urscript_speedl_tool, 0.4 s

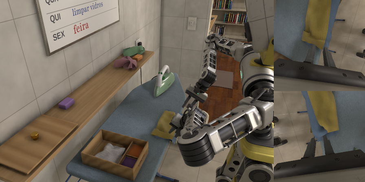R 263 711 1043, -50 87 -7, -83 -44 34, 24. L 164 717 834, -32 83 47, 81 49 -33, 24. Base. Camera 1653, -1 50 87, 100 2 0

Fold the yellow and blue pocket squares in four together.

speedl(in_tool([-0.003, 0.068, -0.101, 0.35, 0.36, 0.12]), a=5) # right
rq_move(200) # right
speedl(in_tool([-0.029, -0.006, -0.044, -0.14, -0.24, -0.56]), a=5) # left
rq_move(199) # left
set_base([0.000, 0.000, 0.000])
